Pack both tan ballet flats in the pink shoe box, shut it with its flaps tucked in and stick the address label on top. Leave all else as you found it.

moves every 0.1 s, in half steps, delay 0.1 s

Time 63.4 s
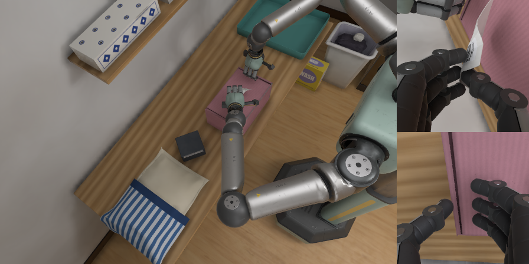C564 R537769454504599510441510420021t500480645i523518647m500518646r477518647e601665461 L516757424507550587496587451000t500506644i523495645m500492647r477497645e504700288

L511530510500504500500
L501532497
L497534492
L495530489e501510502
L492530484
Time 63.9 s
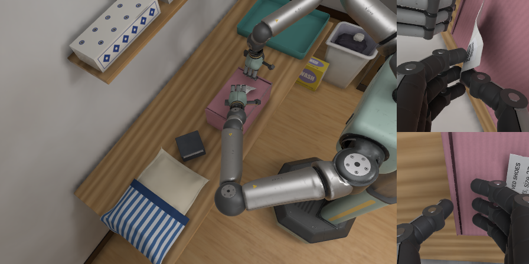C564 R537768454504599510441510420021t500480645i523518647m500518646r477518647e602665461 L517766425510550586495587450000t500506644i523495645m500493647r477498645e503705290

L489524483
L487522480
L487518480
L494510487
hold
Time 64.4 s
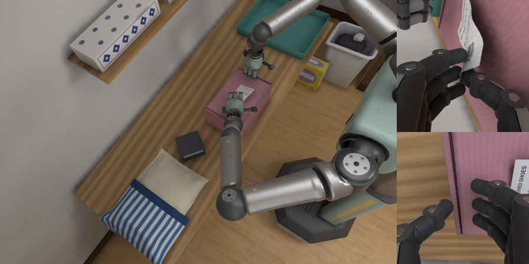C564 R537769454504599510441510420021t500480645i523518647m500518646r477518647e602665461 L514772421510550586495587450000t500506644i523495645m500493647r477498645e504707287

hold
hold
L503498501i500500501m500510496
hold
R506498501
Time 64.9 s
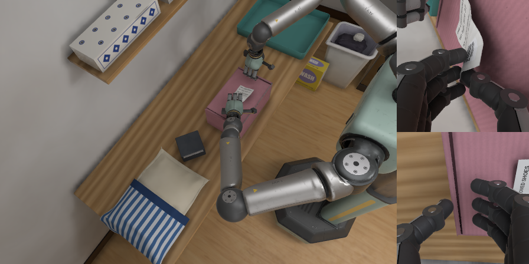C564 R537769454504599510441510420021t500480645i523518647m500518646r477518647e601665461 L514772421510550586495587450000t500506644i523495646m500493647r477498645e504707287

hold
hold
hold
R491500487
R480504473 Li500501499m500510495
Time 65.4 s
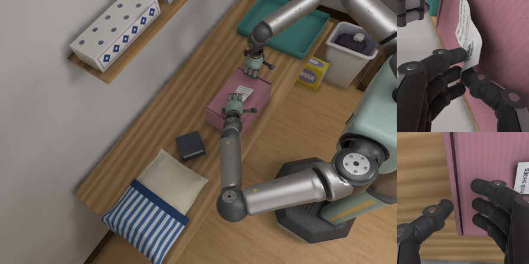C564 R537769454504599510441510420021t500480645i523518647m500518646r477518647e601665461 L514772421510550586495587450000t500506644i523495647m500493647r477498645e504707287

R474506464
R473508463
R475510462
R477512465e469510468
R482518473
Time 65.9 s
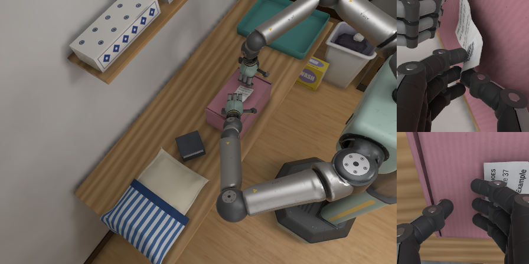C564 R530771444504599510441510420021t500480645i523518647m500518646r477518647e593668453 L514772420510550586495587450000t500506644i523495646m500493647r477498645e504707287

R490524485
R497524495
R500520500
R503516501 Lt500495498i500502499
R504514499
